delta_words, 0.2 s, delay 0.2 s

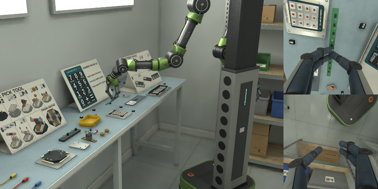R 881 816 2375, 1 100 0, -99 0 12, 43, tips 0 -30 145, 12 29 147, -12 29 147. L -192 672 1998, -1 100 0, -93 -1 36, 0, tips 0 7 144, 12 -7 146, -12 -7 146. Base. Camera 1632, 0 31 95, 100 0 0

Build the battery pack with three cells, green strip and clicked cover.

R right 0 tipaway 0 open 1t500500500i500500500m500500500 L right 105 up 10 away 22 ccw 7t500493497i500506497m500506498 B500500500
